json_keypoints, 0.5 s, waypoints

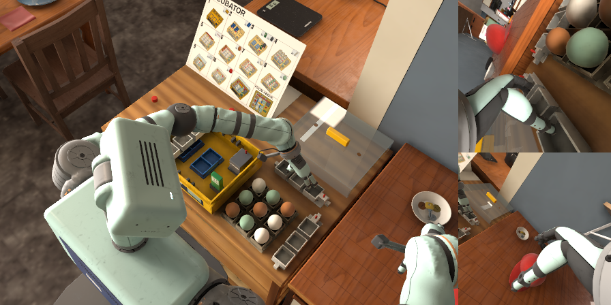R 380 -413 1231, 0 0 -100, 100 0 0, 81, tips 13 -10 103, 18 89 104, 3 90 105. L 557 -67 864, 15 -1 -99, 4 100 0, 74, tips 13 5 105, 18 -80 105, 3 -81 105. Base. Camera -65 -332 1999, 40 37 -84, 67 -74 0
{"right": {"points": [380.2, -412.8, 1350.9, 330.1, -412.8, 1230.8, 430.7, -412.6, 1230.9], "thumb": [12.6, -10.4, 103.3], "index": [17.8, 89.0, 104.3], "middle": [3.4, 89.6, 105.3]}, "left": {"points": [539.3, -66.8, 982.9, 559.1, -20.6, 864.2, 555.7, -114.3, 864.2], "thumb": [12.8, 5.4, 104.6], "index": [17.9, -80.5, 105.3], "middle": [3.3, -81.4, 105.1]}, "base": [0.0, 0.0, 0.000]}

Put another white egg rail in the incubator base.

{"right": {"points": [380.2, -412.9, 1350.9, 330.1, -412.8, 1230.9, 430.7, -412.6, 1231.0]}, "left": {"points": [537.5, -68.5, 1012.6, 555.2, -29.6, 894.3, 559.3, -105.5, 894.3], "thumb": [12.8, -14.4, 107.2], "index": [17.0, -65.7, 106.3], "middle": [3.3, -72.9, 105.2]}, "base": [0.0, -0.1, 0.000]}
